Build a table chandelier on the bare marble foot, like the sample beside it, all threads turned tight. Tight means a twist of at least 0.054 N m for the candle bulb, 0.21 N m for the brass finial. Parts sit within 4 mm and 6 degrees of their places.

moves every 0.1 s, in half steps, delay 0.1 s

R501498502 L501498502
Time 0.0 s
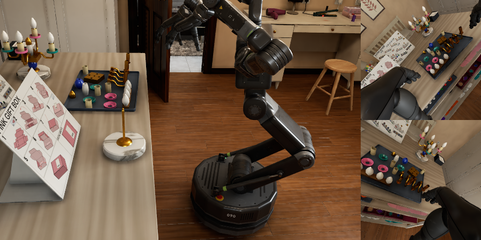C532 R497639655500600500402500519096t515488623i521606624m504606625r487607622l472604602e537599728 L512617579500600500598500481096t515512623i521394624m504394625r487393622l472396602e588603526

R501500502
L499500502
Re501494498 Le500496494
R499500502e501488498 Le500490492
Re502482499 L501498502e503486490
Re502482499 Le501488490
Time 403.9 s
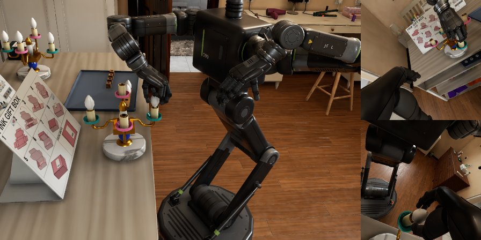C532 R488646519496600500600504500034t515522625i524571626m506571625r490540566l478539559e447605589 L551617473499600500597501522096t515512623i521394624m504394625r487393622l472396602e650586486

Rt500501500i500494500m500495500
Rt500503499i500498500
Rt501508498i499497499m500498499
Rt501514497i499495499m500497499r500500497l501500498
Rt501517496i499493498m500495498
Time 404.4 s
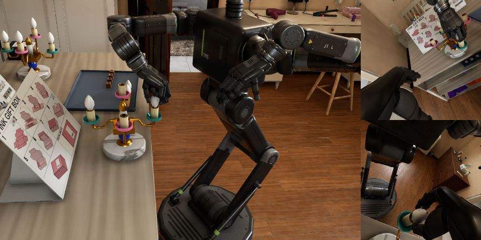C532 R488646519496600500600504500027t515525625i524566626m506566625r490540566l478539559e447605589 L551617473499600500597501522096t515512623i521394624m504394625r487393622l472396602e650586486

Rr500500497l501501497
R499500502498520499500r500500497l501500497
R499500502498562499500
R499500504496596501500t502515496r500500497l500500498e474486580
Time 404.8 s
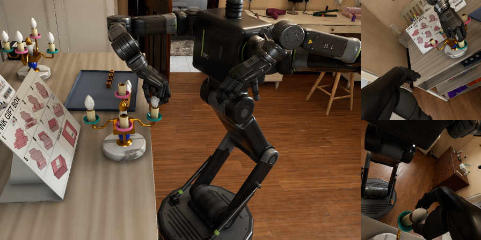C532 R488647519496600500600504491025t514526625i524566626m506566625r490540561l479539556e446605593 L551617473499600500597501522096t515512623i521394624m504394625r487393622l472396602e650586486

R497498503496610501500 Le502500501
R497498503494608498500m500494498r500501497l500500498e482444572
R499500502494598498500
R499498502496588499500t502514497i499492498r500501498l500501498
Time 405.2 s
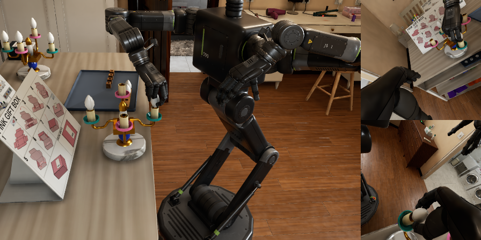C532 R488647519496600500569502427025t514527624i524566626m506567625r490541559l479539553e442596608 L551617473500600500597500522096t515512623i521394624m504394625r487393622l472396602e650586486

R500500500496582499500e508436513
R499500502496582499500
R499500502498582499500r499501499l500501499
R499500502498586499500e513468468
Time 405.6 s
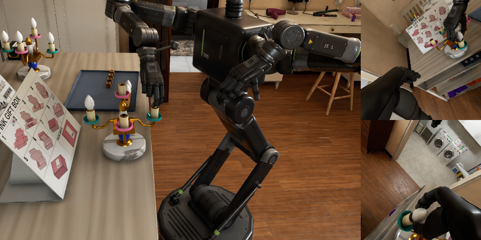C532 R488647519496600499519500402025t514526625i524566626m507567625r490541557l479540552e444586609 L551617473499600500597501523096t515512623i521394624m504394625r487393622l472396602e651586486

R499500502498590499500
R499500502497598501500t503514497r500501499l500501499
R500500500496606499500e534480410
R498500499496614501500
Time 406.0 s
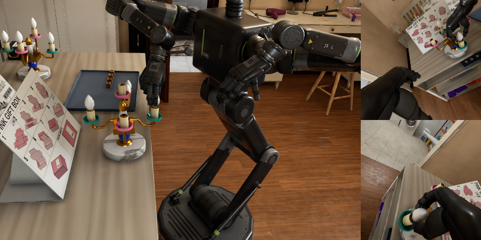C532 R488647519497600500458498409025t514526625i524566626m507567625r490542556l478542551e448581597 L551617473499600500597501522096t515512623i521394624m504394625r487393622l472396602e651586486

R497500501497616501500
R499500502498606499500e550496405
R499500502500566500500
hold
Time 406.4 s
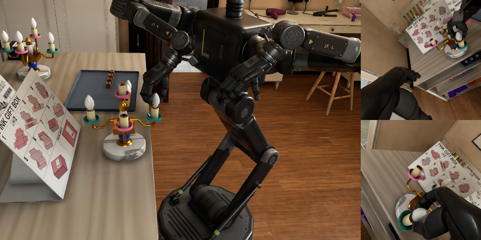C532 R488647519497600498408496461025t515526625i524566626m507567625r490543556l478542551e456580581 L552617473499600500597501523096t515512623i521394624m504394625r487393622l472396602e650586486

hold
hold
hold
R499500502
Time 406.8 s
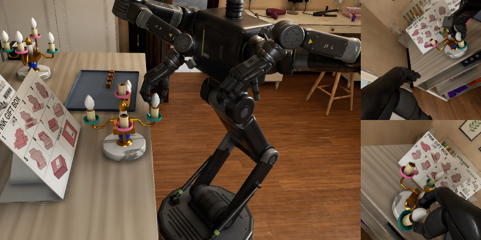C532 R488647519496600499406496465025t515526625i524566626m507567625r490543556l478542551e457580580 L551617473500600500597501522096t515512623i521394624m504394625r487393622l472396602e650586485

hold
hold
R499500504
hold
hold
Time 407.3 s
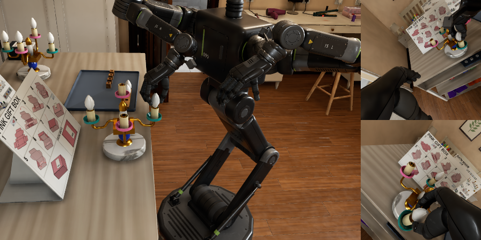C532 R488647519496600500406496465025t515526625i524566626m507567625r490543556l478542551e456580580 L551617473499600500597501522096t515512623i521394624m504394625r487393622l472396602e650586486

hold
R499498502500498500500t502509498i499495499m500496499
R499498502500494500500t500502500i500499500m500499500
R499500502500484500500t500499500i500501500m500501500
R499500502500470500500t500498500i500501500m500501500
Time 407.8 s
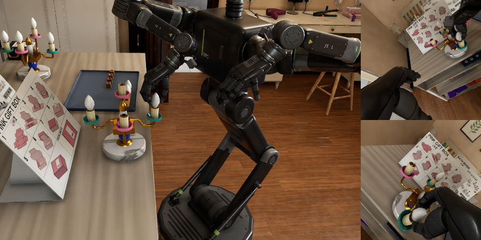C532 R488647519496600500408496461027t515525625i525568626m507568626r490543556l478542551e456580581 L551617473499600500597501522096t515512623i521394624m504394625r487393622l472396602e650586486

R497500501503440499500t500498500i500502500m500502500
R497500501504410499500t500497500i500502500m500502500
R497498503504394499500t500496500i500504500m500504500e456510595
R497498503503392499500i500503499m500504499
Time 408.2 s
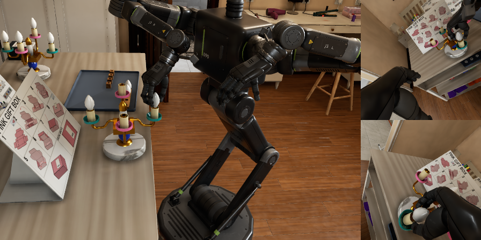C532 R488647519497600501441499419034t515522625i525571626m507571626r490543556l478542551e449581594 L551617473499600500597501522096t515512623i521394624m504394625r487393622l472396602e650586486

R497496501500396500500e472514584
R498498499500402500500t500500499i499500500m500499500r500498503l500499501e482504568
R498498499503410499500r500498506l501498505
R496498499503418499500i499499500r500499505l500498504
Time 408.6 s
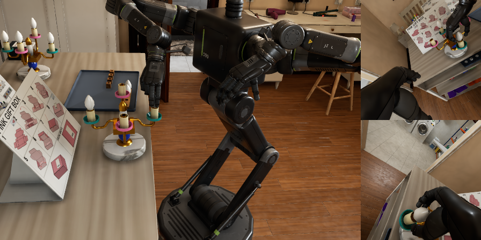C532 R488647520496600500505500400036t515521624i524572626m507572625r490541558l478541552e445583608 L551617473499600500597501522096t515512623i521394624m504394625r487393622l472396602e651586486

R496498499501422498500t500501500r500500503l501498506
R496498499500420500500r500500502e486558504
R496498501502418501500r500500502l501500504e485598487
R497500503504412501500r500500502l500500502e494600468
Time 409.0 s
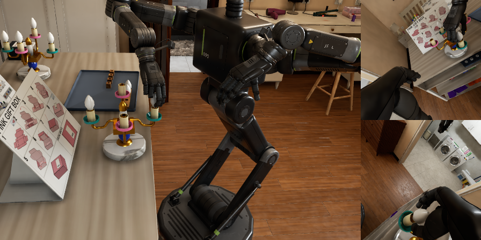C532 R488646519496600500555502417035t515522624i524571625m507571625r490541563l479539558e442593609 L551617473499600500597501523096t515512623i521394624m504394625r487393622l472396602e651585486

R497502503504402499500r500500502
R498498499502394501500r500500502
R500498500502390501500r500500502
R500498500502398501500
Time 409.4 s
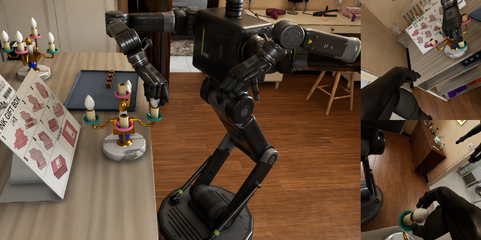C532 R488647519496600499596503471034t515522624i524571625m507571625r490541565l478539559e445605597 L551617473499600500597501522096t515512623i521394624m504394625r487393622l472396602e651586486

R499498502503434499500
R499500504502472501500e509496478
hold
hold
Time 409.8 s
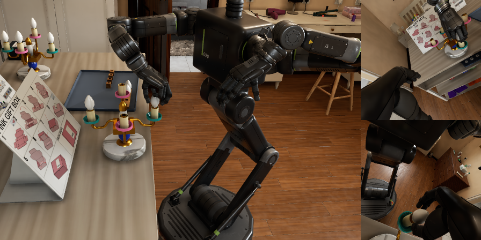C532 R488647519497600500600503501035t515522624i524571625m507571625r490541566l478539559e447606590 L551617473499600500597501522096t515512623i521394624m504394625r487393622l472396602e650586486

R497500501500502500500m500499500
Rt500505500i500495500m500495500
hold
Ri500495500m500495500
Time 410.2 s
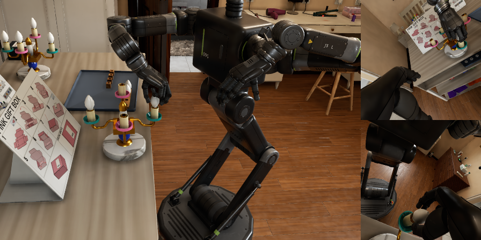C532 R488647519497600500600503500029t516524624i524568625m507568625r490541566l478539559e447606590 L551617473499600500597501522096t515512623i521394624m504394625r487393622l472396602e651586486

Rt499499500i500495500m500499500
Rt500504499i500499500m500498499
Rt500510498i500498499m499496498r500500498l501501498
Rt501513497i499497499m499495498r500500497
Rt501510498i499497499m500496499l501501497
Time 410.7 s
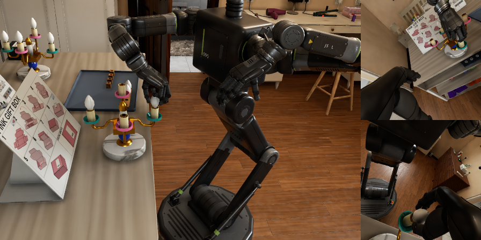C532 R488647519497600500600503500026t515525624i524566625m506567625r490541564l479540558e447606590 L551617473499600500597501522096t515512623i521394624m504394625r487393622l472396602e651586486

R499498502498528499500m500495499r500500497
R499500502497570501500i500496499r500500497l500500498e478494560
R499500504496602501500t500509498l500500498
R499498504496612499500t500510498m500495498r500500497l500500498e476464585
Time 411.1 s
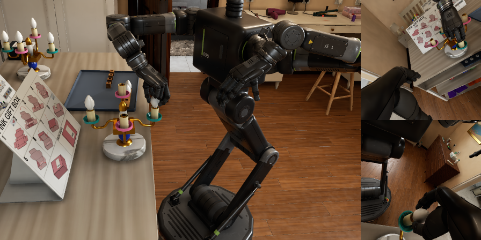C532 R488647519496600500592504462026t516526624i524566625m506567625r490541561l479540555e444604599 L551617473499600500597501522096t515512623i521394624m504394625r487393622l472396602e651585486

R497500501494606498500t500512498i499495499m500494498l500501498e484444568
R497498501496596499500t501513497m500493498r500501497l500501498
R499500502496586499500l500501498
R497498501496584499500i499494498r500501498l500501498e505440516
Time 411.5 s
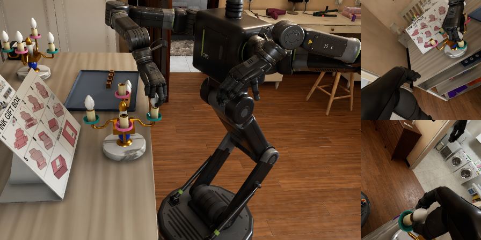C532 R488647519496600500549502413025t515526624i524566625m506567626r490541558l478541552e442594610 L552617473499600500597501523096t515512623i521394624m504394625r487393622l472396602e650587486

R497500501496582499500e511440497
R497500501498582499500
R499502502498586499500r499501499
R498498499496594499500
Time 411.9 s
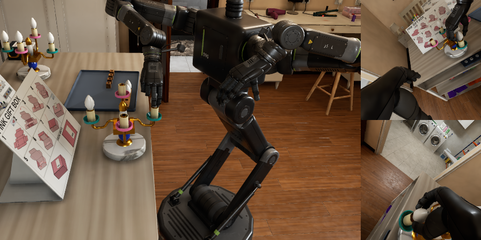C532 R488647519496600500495500400025t516526624i524566625m506567626r490542556l478542551e444585607 L552617473499600500597501522096t515512623i521394624m504394625r487393622l472396602e651586486

R498500499496604499500
R498500499496610499500e536480404
R497500501496616499500
R497500501497618501500
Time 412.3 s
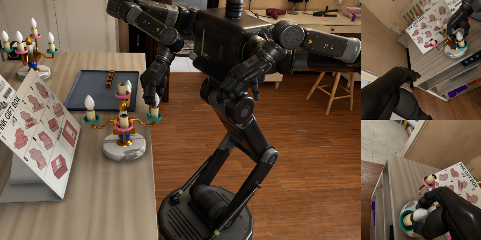C532 R488647519497600499429497429025t516526624i524566625m506567626r490543556l478542551e450582591 L551617473499600500597501522096t515512623i521394624m504394625r487393622l472396602e650586486

R499500502498594499500
R499500502500552500500
hold
hold
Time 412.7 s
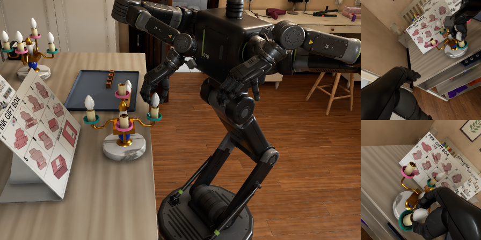C532 R488647519496600499406496465025t516526624i524566625m506567626r490543556l478542551e455583580 L551617473499600500597501522096t515512623i521394624m504394625r487393622l472396602e650586485

Rt500510497i499495499
Rt500508498i499496499m500494498
Rt500506499i500497500m500496499
R499498502500498500500t500502500i500499500m500499500e503494499
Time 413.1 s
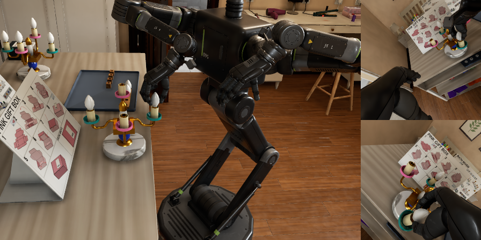C532 R488647519496600500406496465026t516526624i524566625m506567626r490543556l478542551e455583580 L551617473499600500597501522096t515512623i521394624m504394625r487393622l472396602e650586485

R499498502500494500500t501500500i500501500m500501500e502494501
R499500502500484500500t500499500m500501500e494494511
R499500502501470498500t500498500i500502500m500502500
R497500501503440499500t500498500i500502500m500502500
